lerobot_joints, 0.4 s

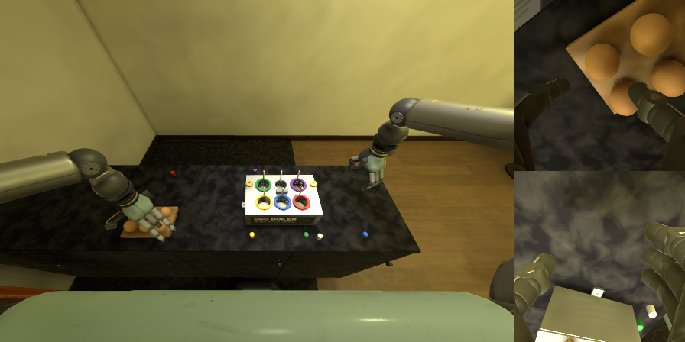R joints 104 53 -125 83 -67 10 -85, 558 -428 1030, 0 -2 -100, -90 -43 1, 77, tips 0 -49 145, 23 46 147, 0 46 147, -23 47 146. L joints 99 75 -123 115 -67 -5 2, 390 396 982, -3 -5 -100, 59 81 -6, 52, tips 0 36 145, 23 -101 131, 0 -34 147, -23 -103 129. Torso joints 886. Base. Head 0 52. Camera 131 0 1610, 62 0 -78, 0 -100 0
{"right_j1.pos": 103.9, "right_j2.pos": 52.7, "right_j3.pos": -125.3, "right_j4.pos": 83.3, "right_j5.pos": -67.2, "right_j6.pos": 10.3, "right_j7.pos": -85.1, "right_grip.pos": 61, "right_thumb_x.pos": 0.0, "right_thumb_y.pos": -48.6, "right_thumb_z.pos": 145.0, "right_index_x.pos": 23.0, "right_index_y.pos": 46.5, "right_index_z.pos": 147.0, "right_middle_x.pos": 0.0, "right_middle_y.pos": 46.5, "right_middle_z.pos": 147.1, "right_ring_x.pos": -23.0, "right_ring_y.pos": 47.0, "right_ring_z.pos": 146.4, "left_j1.pos": 98.8, "left_j2.pos": 74.7, "left_j3.pos": -122.8, "left_j4.pos": 115.3, "left_j5.pos": -66.6, "left_j6.pos": -4.9, "left_j7.pos": 2.2, "left_grip.pos": 41, "left_thumb_x.pos": 0.0, "left_thumb_y.pos": 35.6, "left_thumb_z.pos": 145.1, "left_index_x.pos": 23.0, "left_index_y.pos": -100.9, "left_index_z.pos": 130.8, "left_middle_x.pos": 0.0, "left_middle_y.pos": -33.8, "left_middle_z.pos": 146.7, "left_ring_x.pos": -23.0, "left_ring_y.pos": -103.0, "left_ring_z.pos": 128.7, "t1.pos": 886.4, "forward.pos": 0.0, "left.pos": 0.0, "turn_left.pos": 0.0, "pan.pos": 0.0, "tilt.pos": 51.5}

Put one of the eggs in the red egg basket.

{"right_j1.pos": 103.9, "right_j2.pos": 52.7, "right_j3.pos": -125.3, "right_j4.pos": 83.3, "right_j5.pos": -67.2, "right_j6.pos": 10.3, "right_j7.pos": -85.1, "right_grip.pos": 62, "right_thumb_x.pos": 0.0, "right_thumb_y.pos": -49.3, "right_thumb_z.pos": 145.4, "right_index_x.pos": 23.0, "right_index_y.pos": 46.8, "right_index_z.pos": 147.0, "right_middle_x.pos": 0.0, "right_middle_y.pos": 47.1, "right_middle_z.pos": 147.1, "right_ring_x.pos": -23.0, "right_ring_y.pos": 46.6, "right_ring_z.pos": 146.8, "left_j1.pos": 92.7, "left_j2.pos": 72.1, "left_j3.pos": -124.0, "left_j4.pos": 111.4, "left_j5.pos": -60.0, "left_j6.pos": -7.0, "left_j7.pos": 0.1, "left_grip.pos": 37, "left_thumb_x.pos": 0.0, "left_thumb_y.pos": 32.1, "left_thumb_z.pos": 145.1, "left_index_x.pos": 23.0, "left_index_y.pos": -103.1, "left_index_z.pos": 128.6, "left_middle_x.pos": 0.0, "left_middle_y.pos": -30.3, "left_middle_z.pos": 146.7, "left_ring_x.pos": -23.0, "left_ring_y.pos": -102.3, "left_ring_z.pos": 128.9, "t1.pos": 886.4, "forward.pos": 0.0, "left.pos": 0.1, "turn_left.pos": 0.0, "pan.pos": 0.0, "tilt.pos": 51.5}
